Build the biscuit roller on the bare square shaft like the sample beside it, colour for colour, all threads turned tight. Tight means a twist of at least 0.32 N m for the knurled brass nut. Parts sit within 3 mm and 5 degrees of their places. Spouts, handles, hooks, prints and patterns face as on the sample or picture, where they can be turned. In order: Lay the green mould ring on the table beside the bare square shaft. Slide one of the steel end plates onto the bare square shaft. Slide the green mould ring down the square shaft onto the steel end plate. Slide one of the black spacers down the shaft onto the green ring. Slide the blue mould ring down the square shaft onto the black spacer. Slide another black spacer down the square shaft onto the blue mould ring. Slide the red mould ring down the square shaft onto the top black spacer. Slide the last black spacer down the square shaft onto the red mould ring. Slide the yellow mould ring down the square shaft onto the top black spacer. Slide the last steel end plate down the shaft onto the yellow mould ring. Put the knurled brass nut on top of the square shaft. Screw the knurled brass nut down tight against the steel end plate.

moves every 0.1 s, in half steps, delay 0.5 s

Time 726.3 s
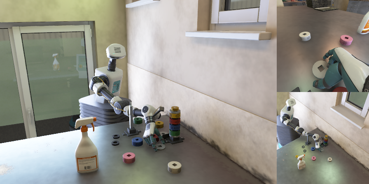C516 R523665550549582471448500415053t516500624i515593625m506543574r490541566l479539560e465640650

Rt498506500i499494500
Rt498506500i499494500
Rt498506500i500494500
hold
Rt498501500i500498500
Rt498506500i500494500m500500499r500500499l500500499
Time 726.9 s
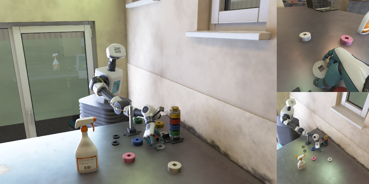C516 R523665550549582470448500415045t517505624i515587625m506543574r490541566l479539560e465640650

Rt499509500i501491500m500500497r500500497l501500497
hold
Rm500500497r500500497l501501497
Rt499509500m500500497r500500497
Rm500500497r500500497l500500498
Rm500500497r500500497l500500498
hold
R500498504m500500497r500501497l500501498
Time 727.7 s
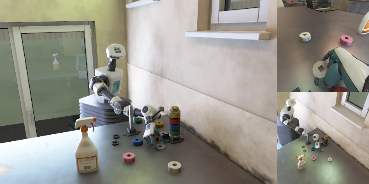C516 R523665550549582470448500415039t517508624i516582625m506544572r490541563l479539557e465640650

R500488504
R500476504
R499464503i500491499m500501498r499501499l500501499
R497462503
R496474506
hold
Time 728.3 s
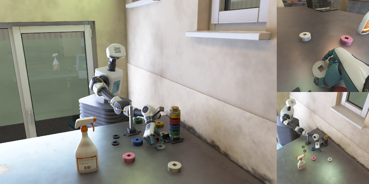C516 R523665550549582470448500415039t517509625i516582626m506544566r490541558l479540553e465640650

Rt502509500i500492500r500501499
R499496503
hold
hold
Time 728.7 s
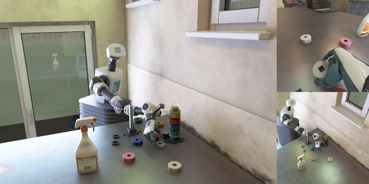C516 R523660550549582470448500415039t515509625i515582625m506545564r490542557l478541552e465638650

R498476505
R498456505500498500500
R492434514501488504500
R485426523505478509500
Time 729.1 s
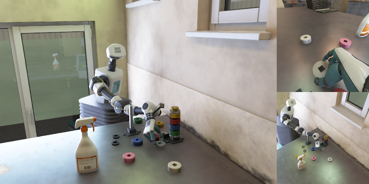C516 R523659550549582470448500415039t516509625i514582626m506545564r490543556l478542552e465638650

R480424531507468512500
R477430534506464511500
R475438535504460511500
R474442533503460509500
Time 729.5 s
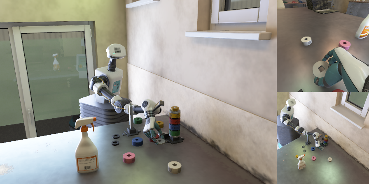C516 R523656550549582470448500414039t516509625i514582626m506545564r490543556l478542552e465637650

R472446534503460507500
R471450532501460504500
R468456529503460501500
R466462523502460499500
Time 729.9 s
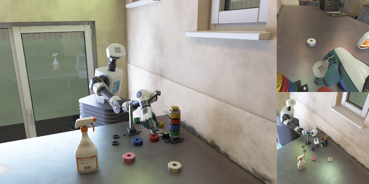C516 R519641557548587485469500405039t516509625i514582626m506545564r490543556l478542552e463637648

R464468518501460497500
R463472514502460495500
R462472512502460495500
R460474513504460492500
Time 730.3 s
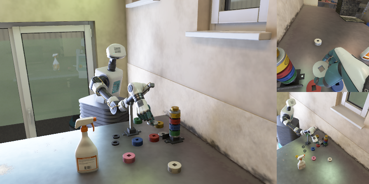C516 R513631563546589499497501400039t516509625i514582626m506545564r490543556l478542552e458638644

R460476513503460490500
R458476513505462490500t499509499
R461476515505464490500
R463476516505470490500
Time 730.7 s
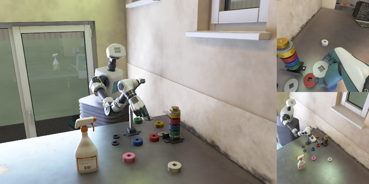C516 R507627566546588512522502402039t517509625i514582626m506545564r490543556l478542552e449637637

R470474516502480493500
R478474515
R488480513t502509500
hold
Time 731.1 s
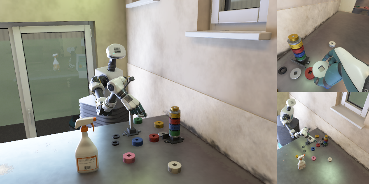C516 R498622569545585528551502414039t516509625i514582626m506545564r490543556l478542552e436635631

R499496503502500499500
hold
R499494503
R498486505
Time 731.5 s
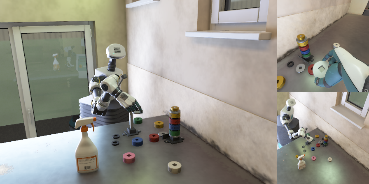C516 R492617572545582534560500420039t515509624i514582626m506545564r490543556l478542552e428632628

R498468505497500499500e500474504
R498450505e499450509
R496434506e500432513
R498442505e507434512
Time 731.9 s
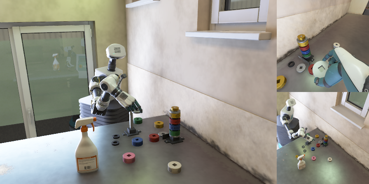C516 R492617572545582535561501420039t516509624i514582626m506545564r490543556l478542552e427632628

R501452502e509440512
R504466500e505448513
R504482500501500502500e500464511
R503496501
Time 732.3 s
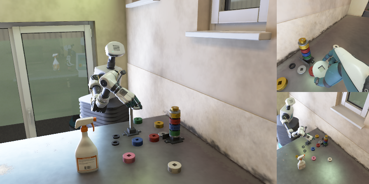C516 R492610572546582534561499420039t516509624i514582626m506545564r490543556l478542552e427627628

hold
R499498503
hold
hold
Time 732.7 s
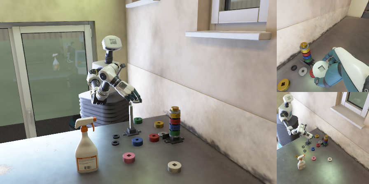C516 R492602572546582535561500420039t516509624i514582626m506545564r490543556l478542552e428615631

R487494516500498500500
R475502524500496500500
R461508527500486500500
R453508528498476501500
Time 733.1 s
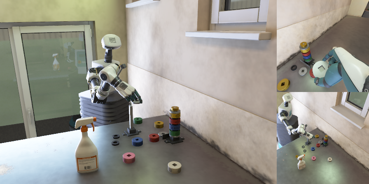C516 R493603572545582535561500420039t516509624i514582626m506545564r490543556l478542552e429614632

R447508530497468499500
R449510534499466498500
R453510539501468497500
R464510541502472499500
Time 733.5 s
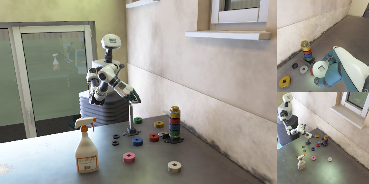C516 R489603575544582536562500422039t516509624i514582626m506545564r490543556l478542552e425616631

R482506539502482499500
R498502535
R505498524500498500500
hold
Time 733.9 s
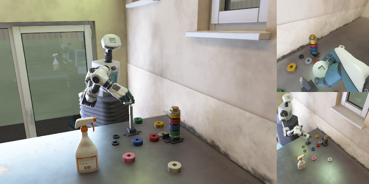C516 R479607581536582544578499437039t516509624i514582626m506545564r490543556l478542552e412617630

hold
hold
hold
R506496515
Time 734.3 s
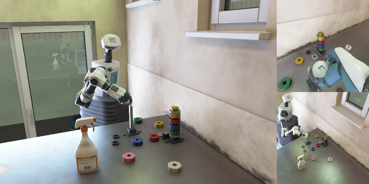C516 R476609588532582548584499445039t516509624i514582626m506545564r490543556l478542552e403618630

R514498527
R519500534
R519498534
R517498530
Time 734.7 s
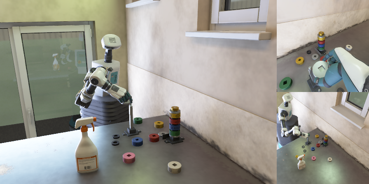C516 R476609588532582548584500446039t516509624i514582626m506545564r490543556l478542552e402618630

R514498527500498500500
R512498521
R509500518
R507506512
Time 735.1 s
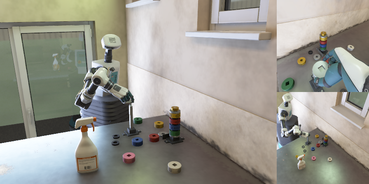C516 R479609593531582548584500446039t516509624i514582626m506545564r490543556l478542552e402620631

R503510507
R500518504
R499524503
R499524503
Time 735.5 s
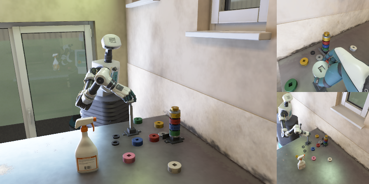C516 R482610597531582548584500446039t516509624i514582626m506545564r490543556l478542552e403622632

R500520504
R500518504
R499520503
R499532503
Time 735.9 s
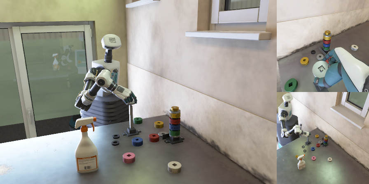C516 R482613598531582548584500446039t516509624i514582626m506545564r490543556l478542552e401624632

R499546503
R499564503
R499574503
R501580502
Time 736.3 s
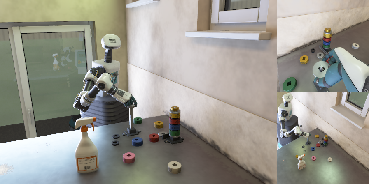C516 R482619598531582548584500446039t516509624i514582626m506545564r490543556l478542552e398626633

R501580502
R499578503
R499570503
R500554504
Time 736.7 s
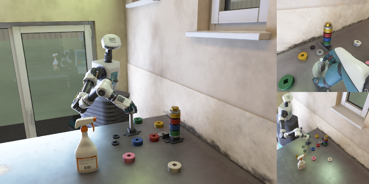C516 R482630598531582548584500446039t516509624i514582626m506545564r490543556l478542552e394629635

R500540504
R499524503
R501514502
R501502502
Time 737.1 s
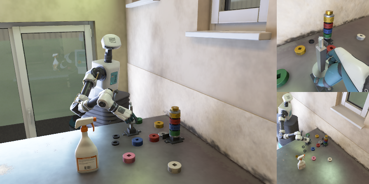C516 R482647598531582548584500446039t516509625i514582626m506545564r490543556l478542552e391635639

hold
hold
Rt500504500i501496500
R499498503t499500500i499500500
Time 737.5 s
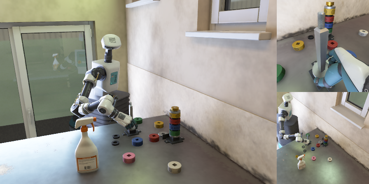C516 R482656598531582548584500446039t516509625i514582626m506545564r490543556l478542552e390639642

Rt500498500i500502500
Rt500496500i500504500
Rt499492500i500509500m500499503r500499502l500499502
Rt499494500i500508500m500499506r500498504l501498503
Rt499498500m500500506r500499503l501498503
Ri501501500m500500506r500499506l501498503
R497490497t500499500i501502500m500500505l501498503
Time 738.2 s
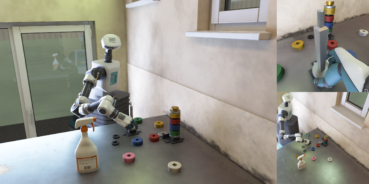C516 R482656598531582548584500446041t517507625i514583626m506545564r490543556l478542552e391639642

R489478487r500499505l500500502
R475464479498504505500t500499500r500500502l500500502
R460456479496510512500r500500502
R449456489495516521500r500500501
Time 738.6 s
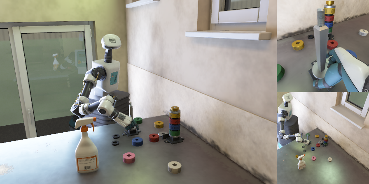C516 R482656598531582548584500446052t516501625i514592626m506544569r490541560l479540554e391639642

R444462504495520527500l500501501
R444472523495520532500
R451480542494520534500
R462488563493518533500
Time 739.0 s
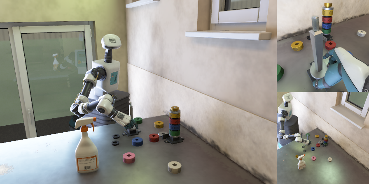C516 R480653596531582548584500445053t516500625i515594626m506544574r490540565l479538558e390636640

R474494586494514530500
R497498601495510521500
R524498604494506507500
R549500597495500493500
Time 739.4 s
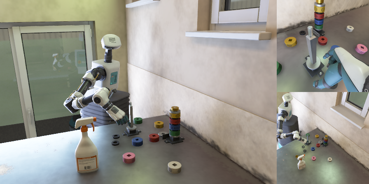C516 R470647594523588542576510436053t515500625i515594626m506544574r490540566l478539559e379627638

R566500586497496482500
R581500579500494472500
R585502573499494468500
R582504566500494470500
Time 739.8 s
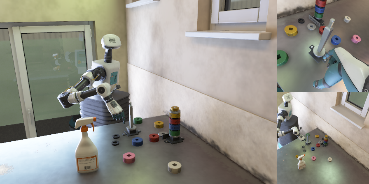C516 R463645610507593535564523427053t515500625i515594626m506544574r490540566l478539559e371620639

R575506558498494473500
R555512544497494482500
R528522530498496490500
R508520516
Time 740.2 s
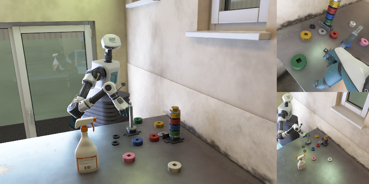C516 R473646626514593533566516426053t515500625i515594626m506544574r490540566l478539559e386644647

R501510508
hold
hold
hold
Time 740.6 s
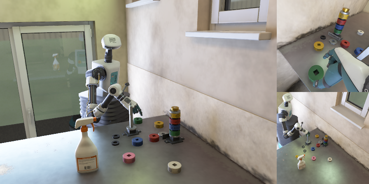C516 R491648639532589533571501430053t515500625i515594626m506544574r490540566l478539559e409663666

hold
hold
R501498502
R503498501
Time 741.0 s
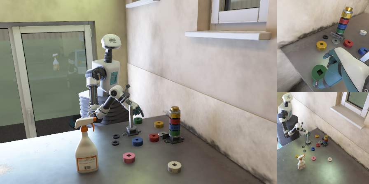C516 R492651641533588533572500430053t515500625i515594626m506544574r490540566l478539559e410666671

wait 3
R500510504
R498524505
R498538505
R497540503
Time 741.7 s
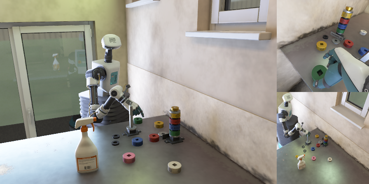C516 R492651641533588533572500430053t515500625i515594626m506544574r490540566l478539559e411666671

R499538503
R501528502
R501514504
hold
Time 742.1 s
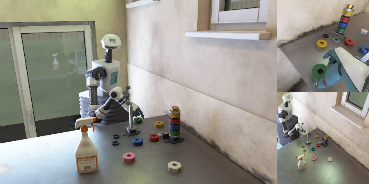C516 R492655641533588533572500430053t515500625i515594626m506544574r490540566l478539559e409667673

hold
Rt500504500i500496500
hold
Rt500504500
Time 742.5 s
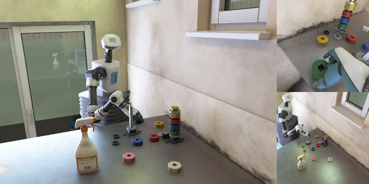C516 R492662641533588533572500430053t515500625i515594626m506544574r490540566l478539559e406669677

Rt500504500i500497500
Rt500504500i500496500
Rt500504500
Rt500504500i500496500
Ri500496500
Rt500503500i500496500
Rt500502500i500498500
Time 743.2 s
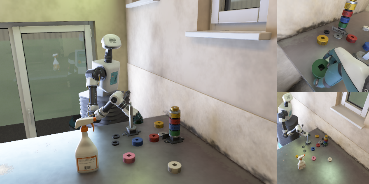C516 R492662641533588533572500430045t515506625i515589626m506544574r490540566l478539559e406669678

Rt500510499i500491499m500500498r500500498l501500499
Rt501518498i501483498m500500497r500500497l501500497
Rt501520498i502481498m500500497r500500497
Rt501522497i502478497m500500497r500500497l501500497
Rm500500497r500500497
Rm500500497r500500497l500500498
Rm500500497r500500497l500500498
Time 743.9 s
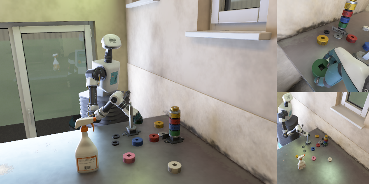C516 R492662641533588533572500430038t515510624i515583625m506544573r490540565l479539558e406669678

hold
R499488503m500500497r500501497l500501498
R499472503
R499450498
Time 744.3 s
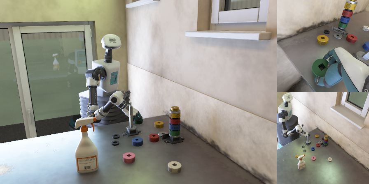C516 R492662641533588533572500430037t515511624i515583625m506544568r490540561l479539555e406669678

R500430489498498501500m500501498r500501499l500501499
R500412477496496501500
R499400468497494503500
R496396461497492503500t502521497r499501499l500501499
R495396457497492503500
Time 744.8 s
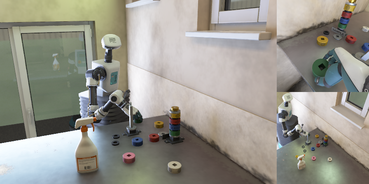C516 R492659641533588534571500430037t515511624i515583625m506544565r490541557l479540552e406669677

R492396456498492501500
R491396454498492501500
R487398449500492500500
R484402446499490498500
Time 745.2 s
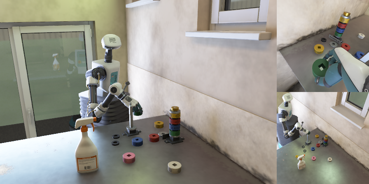C516 R492642636530589533574500432037t515511624i515583625m506545563r490541557l478541551e409661662

R479412437501490497500
R475422428503490497500
R473448422505492496500
R477484425503494497500
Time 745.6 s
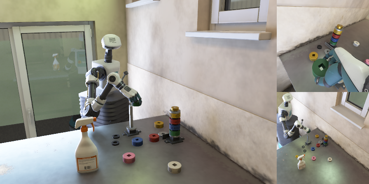C516 R490622626527590533578500437037t515511624i515583625m506545563r490542556l478542551e410644644

R481510437501496497500
R487510454
R492504473500500500500
hold
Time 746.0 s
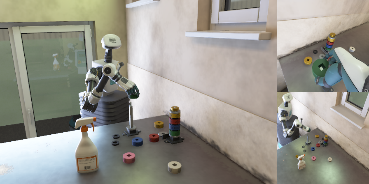C516 R486605612526589537582500443037t515511624i515583625m506545563r490542556l478542551e410628634

hold
hold
hold
R499502503500498500500
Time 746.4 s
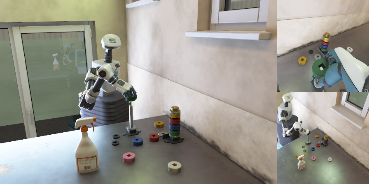C516 R482606600526588539583499445037t515511624i515583625m506545563r490542556l478542551e408623632

R501510502
R501516502
R499516503
R499522503
R499528503
